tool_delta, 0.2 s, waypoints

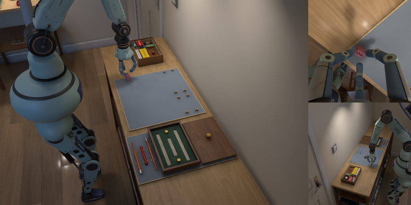R -179 878 1228, 0 100 0, 59 0 -81, 35, tips 0 -26 147, 21 12 146, -22 13 147. Base. Camera 952, -2 67 74, 100 3 0

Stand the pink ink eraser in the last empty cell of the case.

R500500513500499499501t500500500i500501501m500500500
